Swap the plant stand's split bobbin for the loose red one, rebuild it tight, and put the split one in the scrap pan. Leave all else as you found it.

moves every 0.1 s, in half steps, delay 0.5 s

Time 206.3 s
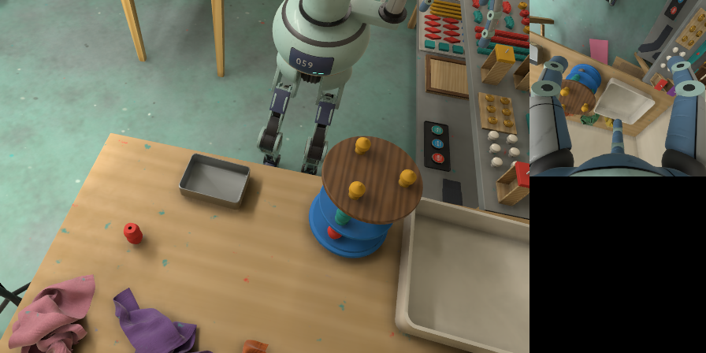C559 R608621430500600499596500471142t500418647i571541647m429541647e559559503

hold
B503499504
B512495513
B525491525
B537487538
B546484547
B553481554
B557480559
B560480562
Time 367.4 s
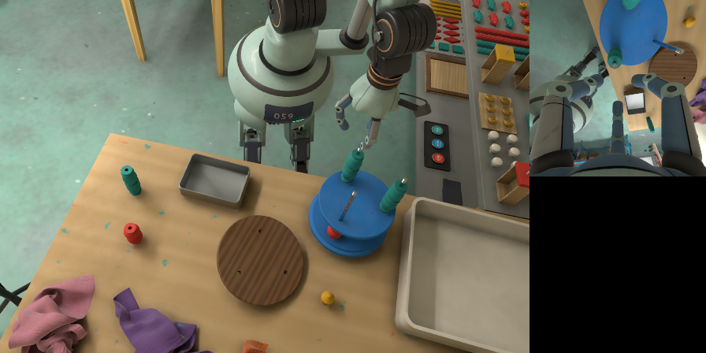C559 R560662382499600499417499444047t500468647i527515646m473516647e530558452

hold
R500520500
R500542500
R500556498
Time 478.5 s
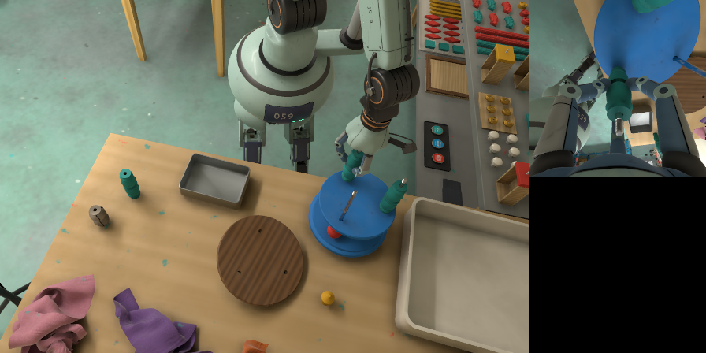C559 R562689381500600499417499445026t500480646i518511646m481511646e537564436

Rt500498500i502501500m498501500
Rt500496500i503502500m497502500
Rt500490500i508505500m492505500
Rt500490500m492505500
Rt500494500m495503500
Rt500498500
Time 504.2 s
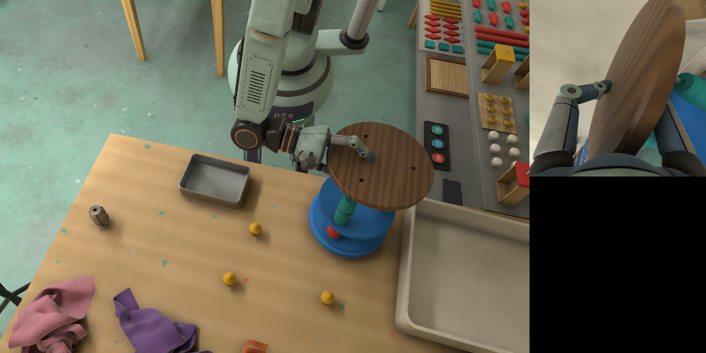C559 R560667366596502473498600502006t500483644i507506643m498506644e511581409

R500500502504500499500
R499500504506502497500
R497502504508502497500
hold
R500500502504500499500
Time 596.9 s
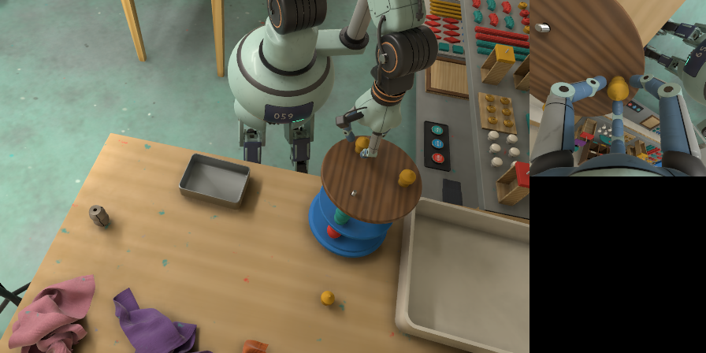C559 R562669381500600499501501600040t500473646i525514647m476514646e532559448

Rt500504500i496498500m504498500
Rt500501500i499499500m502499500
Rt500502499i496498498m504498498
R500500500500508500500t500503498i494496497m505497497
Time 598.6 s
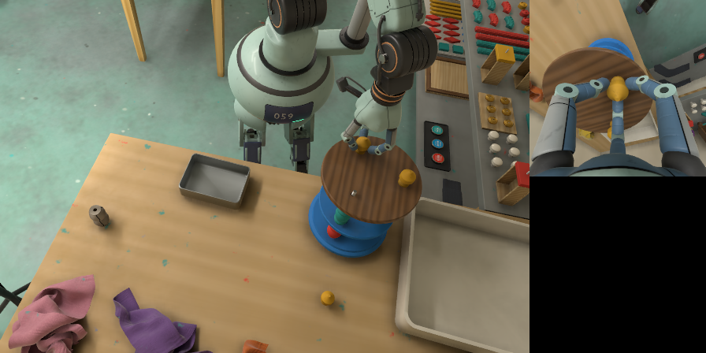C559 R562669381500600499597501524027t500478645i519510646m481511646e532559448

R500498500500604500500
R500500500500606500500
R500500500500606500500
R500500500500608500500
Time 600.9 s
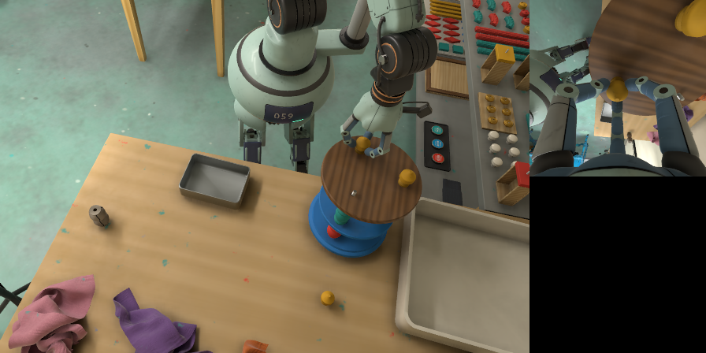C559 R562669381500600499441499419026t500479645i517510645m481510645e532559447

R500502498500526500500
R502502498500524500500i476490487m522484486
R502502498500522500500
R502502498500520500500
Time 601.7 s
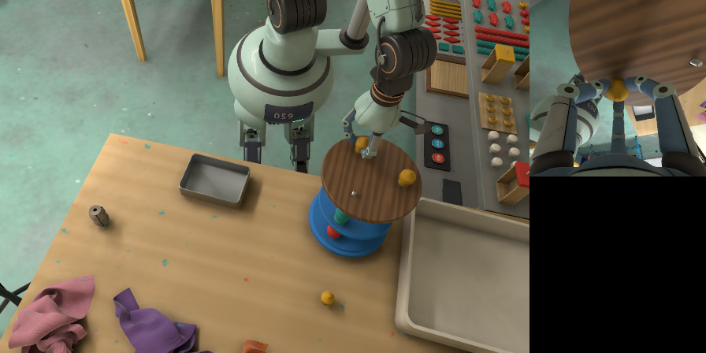C559 R562670381500600499410500457025t500479645i519508645m483512645e532559447

R500502498500514500500
R500502498500514500500
R502502498500514500500t500518490i474495486
R500502498500516500500m519479485
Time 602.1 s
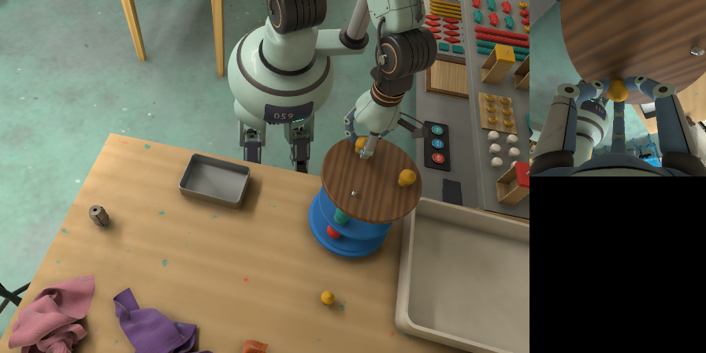C559 R562670381500600499405500470025t500479645i519508645m483512645e532559447

R500502498500514500500
R500502498500512500500
R500500498500510500500i473496487m519479485
R500500498500510500500
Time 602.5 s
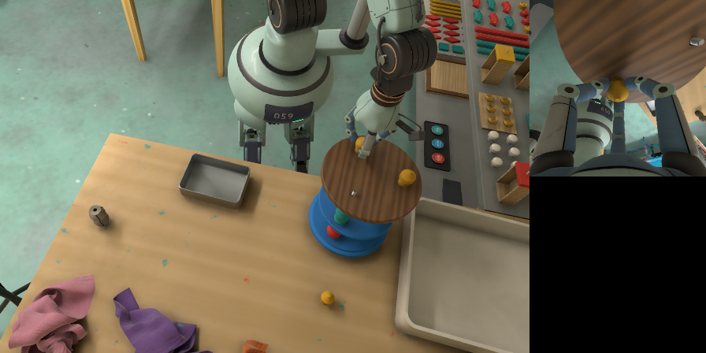C559 R562670381500600499402500479025t500479645i519508645m483512645e532559447

hold
Rt500518491i474498488m519477485
hold
hold
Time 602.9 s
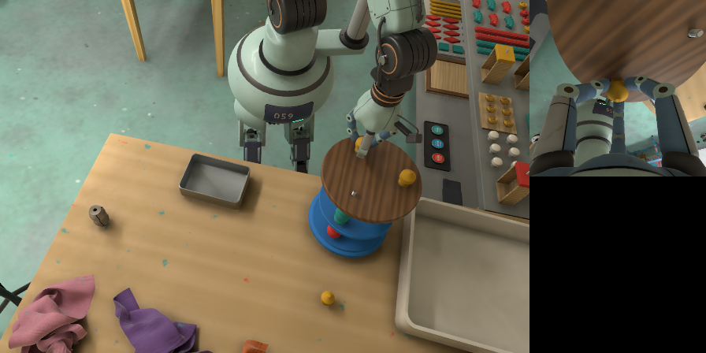C559 R562670381500600499401500488025t500480645i519508645m482512645e532559447

R500502502500508500500
R500502502500514500500i474499488m519476485
R500500500500516500500
R500500500500516500500i474501488m519475484
R502502500498514498500i477495488m520475483
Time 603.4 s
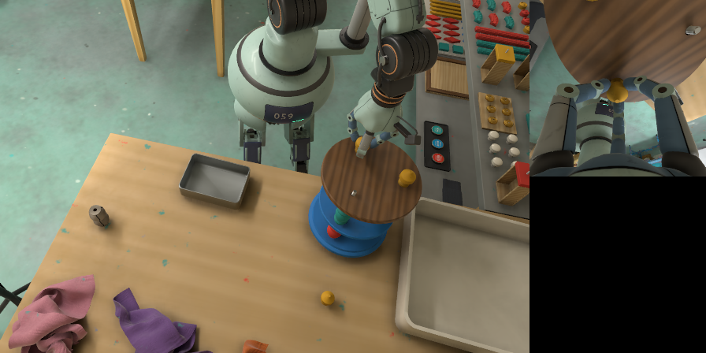C559 R562670381500600499400500491025t500480645i517508645m481513645e532559447

R502502500498512498500
R502500500500508500500i485486491m519476484
R502500498500506500500i487484491
R502500498500504500500i492482493
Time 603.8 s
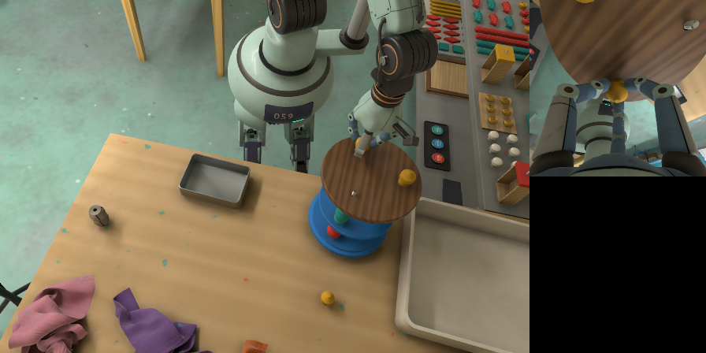C559 R562670381500600499400500499025t500480645i515513645m482512645e532559447

hold
Rt500520490i493481493m518478485
hold
Rt500516493i493488495m516487490
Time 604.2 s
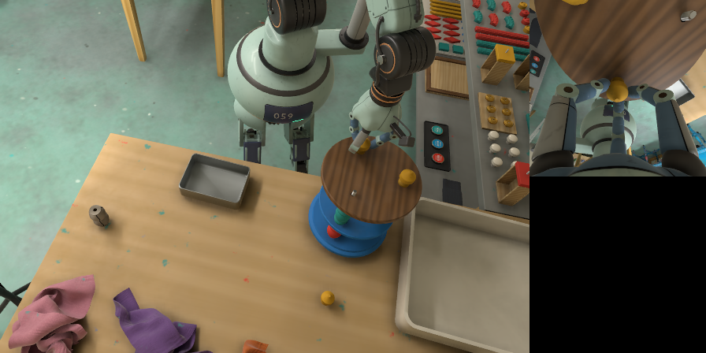C559 R561670381500600499400500506025t500479645i507518643m483511645e532559448

Rt500506498i498495499m505494497
Rt500499500i501501500m499500500
Rt500497500i503501500m497501500
Rt500497500i503501500
hold
Rt500501500
Rt500501500
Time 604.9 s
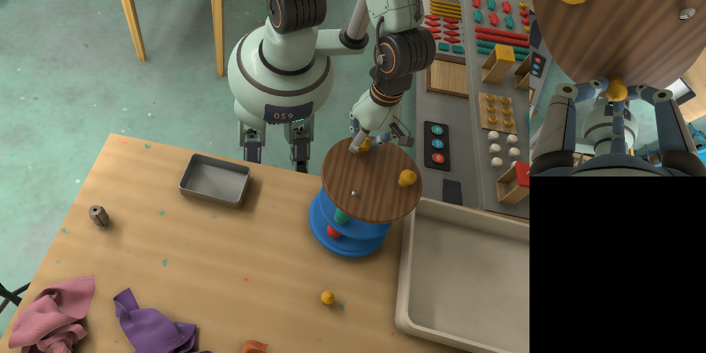C559 R561670381500600499400500507026t500477645i508518644m483512645e532559448

hold
R502498502m500498499
hold
R500498502
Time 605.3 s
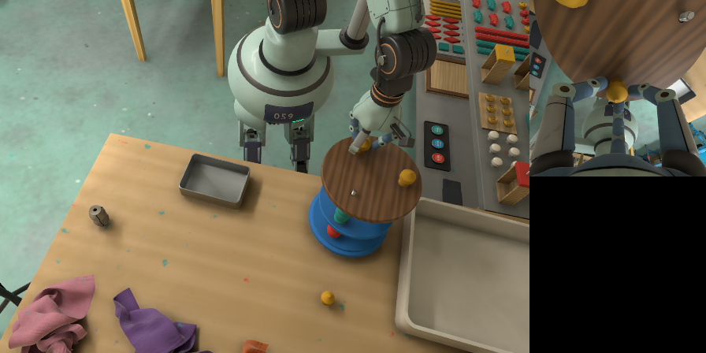C559 R562670381500600499400500507032t500475645i511520644m480513646e532559447

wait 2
Rm501500500
Rt500502501i505490502m501500502
hold
Rt500503501i507494502m502499501
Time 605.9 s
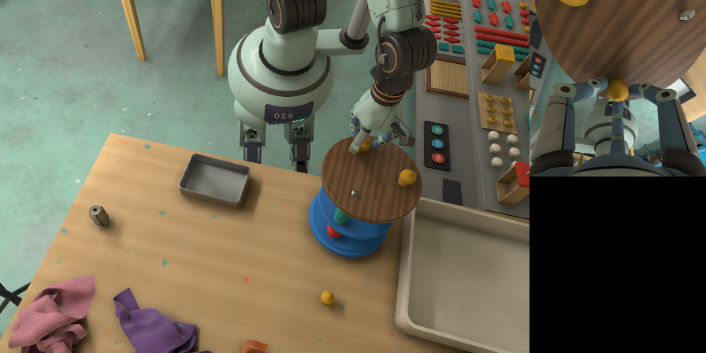C559 R562669381500600499400500507032t500475645i512520644m479512645e532559448

Rt500504500m504498500
Rt500501500i500498500m501499500
Rt500508497i489493495m510494495
R500500500t500515493i479487489m520488489
Rt500518491i477487486m523486486
Rt500514493i482490490m518489490
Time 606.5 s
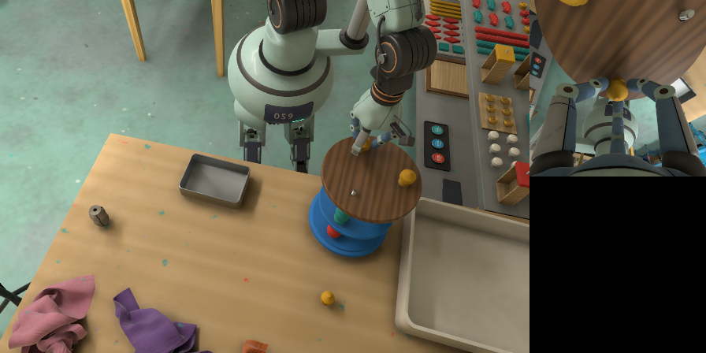C559 R562669381500600499400500507030t500477647i519512647m480512647e532559448

R500500500
R500502498500502500500
R502502498500512500500m518488490
R502502498500522500500t500515493i481489489m519487489
R500502498500526500500t500516492i478488487m521485487
R500502498500526500500t500518491i475488485m523483485
R500502498500522500500t500519490i473489484m523482484
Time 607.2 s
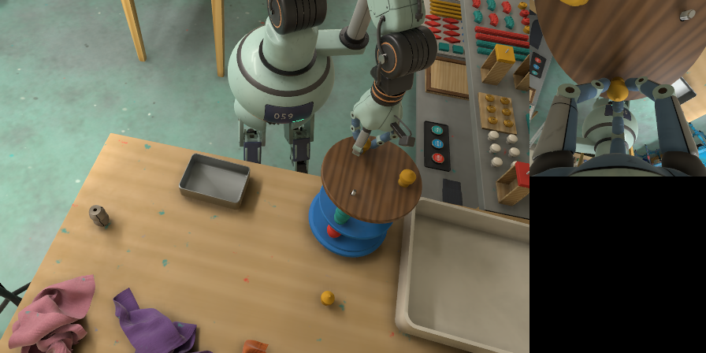C559 R562669381500600499400500507026t500479646i518510646m482511646e532559448

R500502498500520500500m522481484
R500502498500518500500i472491484m521480484
R500502498500516500500
R500502498500516500500i472493484m520478484
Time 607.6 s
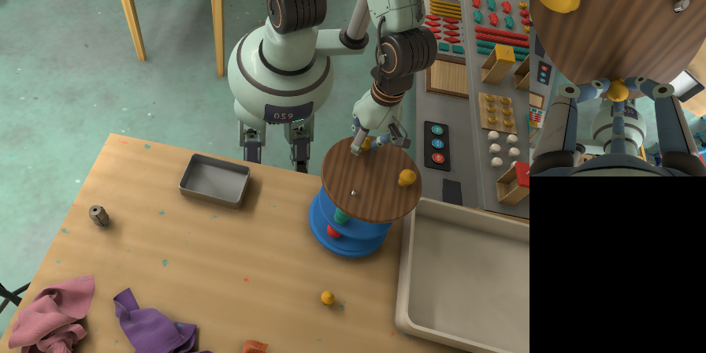C559 R562669381500600499403500522026t500479646i519508646m483512646e532559448

R502500500500516500500
R502500500500512500500i472495485m520476484
R502500500500510500500
R502500500500512500500i471497485m519474484
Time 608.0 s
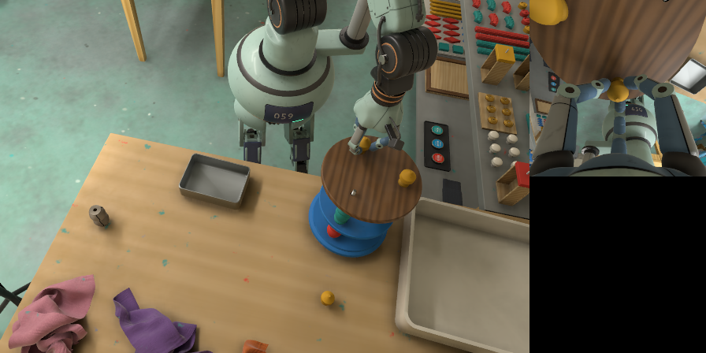C559 R562670381500600499406500534025t500480646i519507646m484514646e532559448

R502500500498510500500
R502500500498506500500i471498486m518472484
R502500500500504500500
Rm517471483
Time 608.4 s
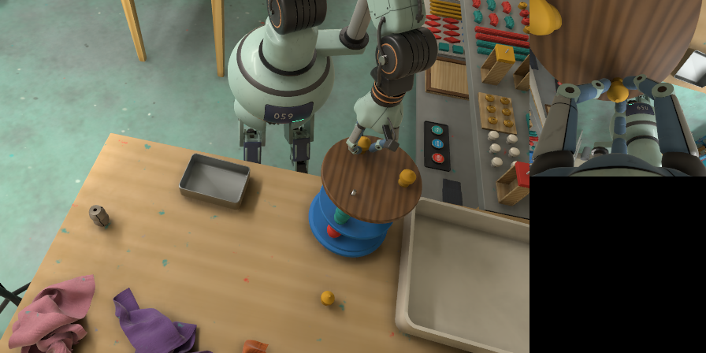C559 R562670381500600499410500544025t500480645i519506645m484515646e532559447

hold
Rt500515493i480493490m516478487
Rt500505498i493499497m505493497
Rt500499500i501500500m499501500
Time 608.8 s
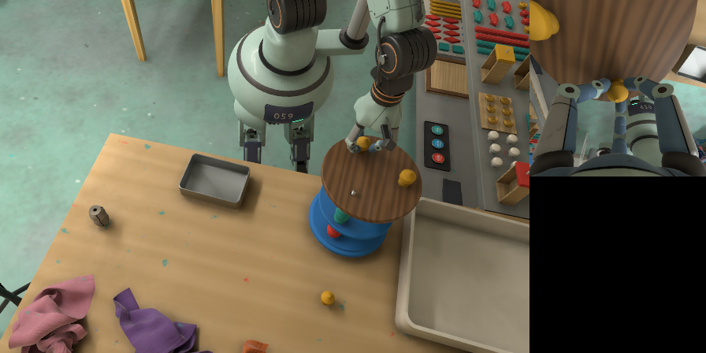C559 R562670381500600499412501548025t500480645i518508645m484515646e532559448

Rt500497500i502502500m497502500
Rt500496500i503502500m496501500
R500502500
hold
Rt500499500i502502500m498499500
R500500500500494500500t500498500i502503500m497498500
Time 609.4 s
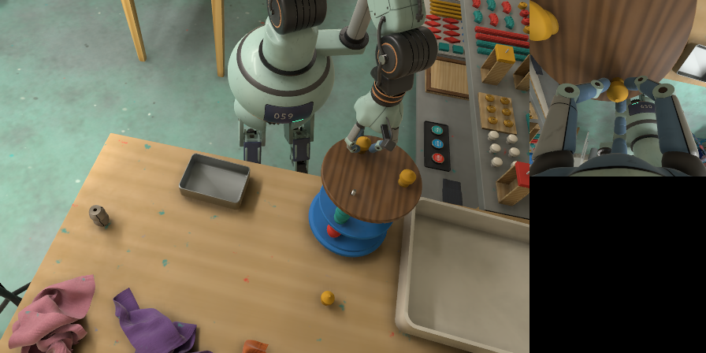C559 R562669381500600499413500549029t500478646i519509646m483517646e532559448

R500498502500460500500t500498501i502503501
R499494504500422500500t500498501m498498501
R499496504500406500500
R500498502500406500500i501500500
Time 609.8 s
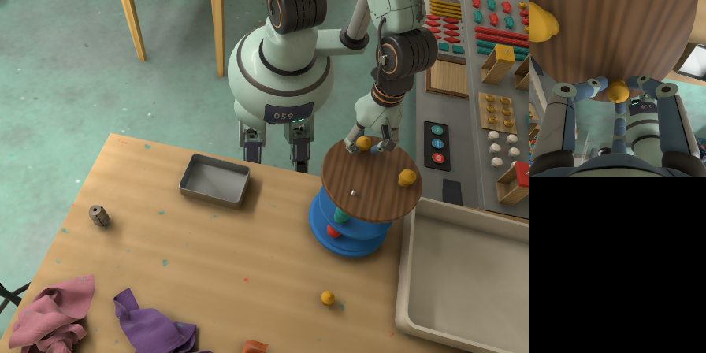C559 R562670381500600499413500549034t500475646i521511646m480517646e532559447

R500500500500404500500
R500500498500404500500
R500500500500402500500
R500500500500410500500
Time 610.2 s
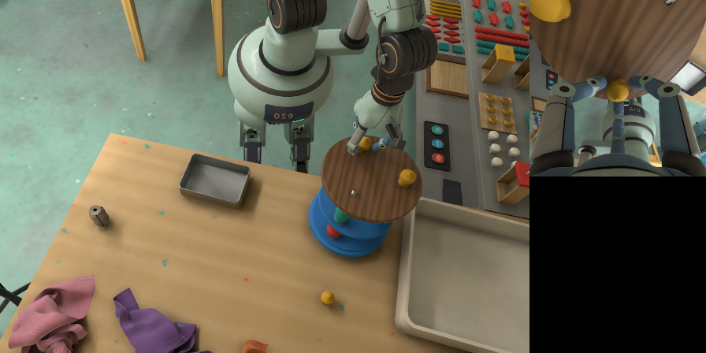C559 R562669382500600499401500512039t500472647i524514647m476515647e532559448

R500500500500444500500
R500500500500480500500
hold
hold
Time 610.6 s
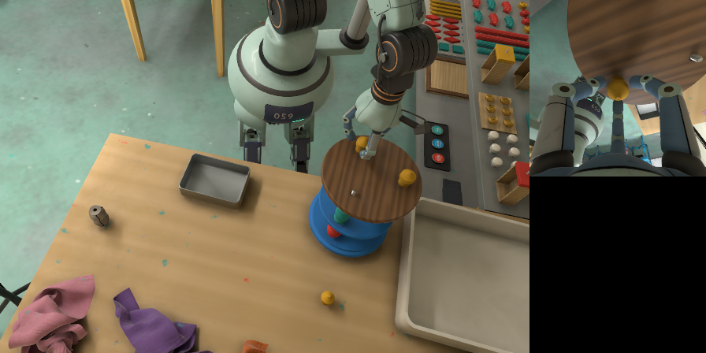C559 R562669382500600499418499443039t500472647i524514646m476514647e532559448

Rt500505500i496498500m505497500
hold
Rt500505500i496498500m505497500
Rt500505500i496498500m505497500
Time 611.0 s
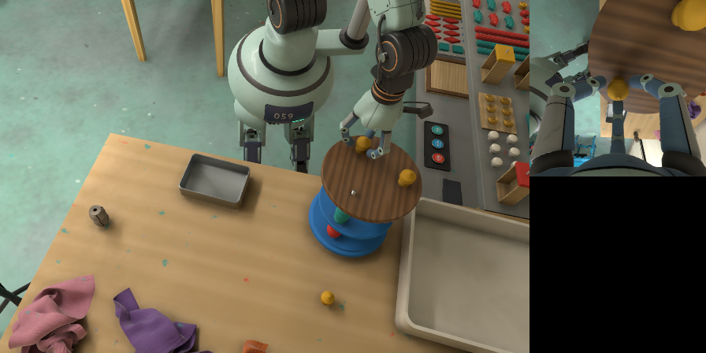C559 R562669382500600499442499418039t500472647i524514646m476514647e532559448

Rt500505500i496498500m501499499
Rt500504498i495497498m506496497
Rt500512494i485492492m516490491
Rt500515492i481489489m521487488
Rm520488489
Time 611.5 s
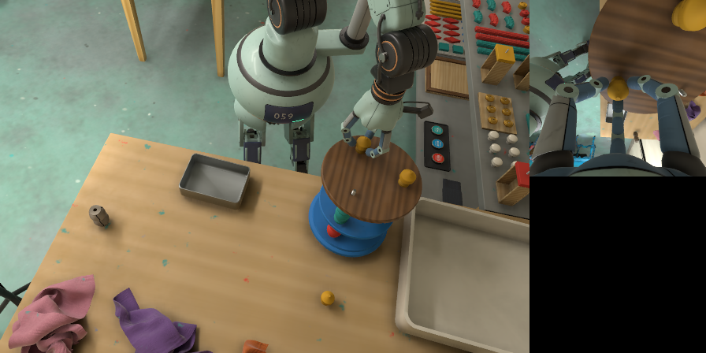C559 R562669382500600499442499419029t500478647i521512647m481512647e532559448

R500502498
R503502496500502500500
R502502498500512500500t500515493i481489490m521488489
R500502498500522500500t500518492i479488488m523487487
R502502498500526500500t500520490i476487485m525485484
